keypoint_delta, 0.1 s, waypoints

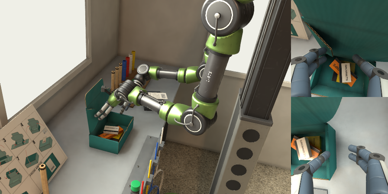R -48 835 1270, -38 92 -7, 22 16 96, 43, tips 0 -31 146, 12 29 147, -12 29 147. L -151 757 1111, -60 79 8, 15 2 99, 62, tips 0 40 146, 12 -39 147, -12 -39 147. Base. Camera 920, 4 51 86, 100 -9 0

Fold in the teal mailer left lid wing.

R498506495506507514506500506t500501502i500500500m500500500 L528508477491486539479488472t500519500i500472497m500481500 B500500500
